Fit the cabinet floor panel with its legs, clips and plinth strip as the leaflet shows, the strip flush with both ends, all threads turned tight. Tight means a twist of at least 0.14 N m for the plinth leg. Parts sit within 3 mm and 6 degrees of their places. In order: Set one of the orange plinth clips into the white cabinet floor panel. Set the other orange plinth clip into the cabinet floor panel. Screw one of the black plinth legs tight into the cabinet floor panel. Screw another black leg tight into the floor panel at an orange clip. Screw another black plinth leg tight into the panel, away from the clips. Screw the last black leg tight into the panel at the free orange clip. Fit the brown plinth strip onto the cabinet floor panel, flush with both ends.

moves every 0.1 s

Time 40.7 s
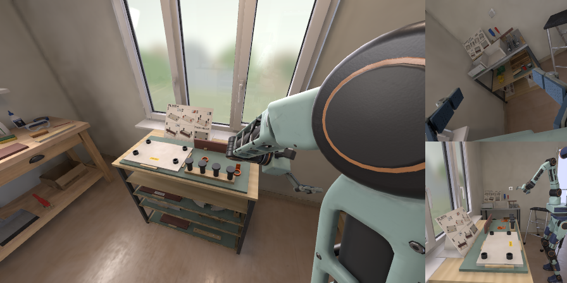C535 R585586336596529500487542410138e533508270 E519535

hold
hold
B501502500
B501505500
B502508501
B503510501
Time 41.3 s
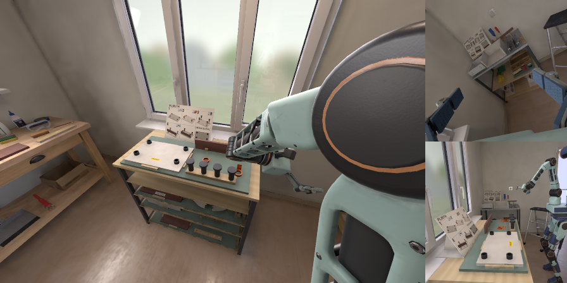C535 R585586336596529500487542410138e534508270 E519535

B503512501
B503515500
B504517501
B505519501
B506521501
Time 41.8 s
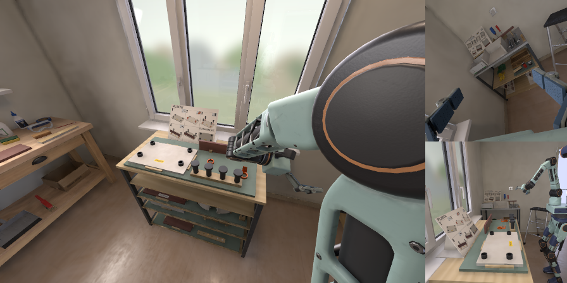C535 R585586336596529500487542410138e534508270 E519535

B506523501
B506525502
B507527502
B507529501
B508530501
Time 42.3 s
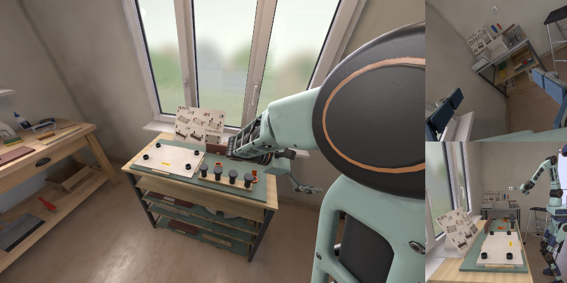C535 R585586336596529500487542410138e535508269 E519535

B508532502
B508534502
B509535502
B509536502
B509536502
